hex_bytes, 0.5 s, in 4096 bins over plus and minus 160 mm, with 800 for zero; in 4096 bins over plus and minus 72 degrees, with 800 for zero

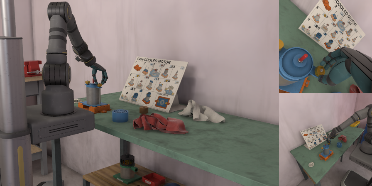R -211 304 1775, 0 100 0, 88 0 47, 20, tips 7 23 104, 21 55 105, 5 55 105. Base. Camera 463, 0 20 98, 100 -1 0

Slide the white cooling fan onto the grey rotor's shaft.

7FF8097C68008008009F48347C18067F283180580084380A800800800
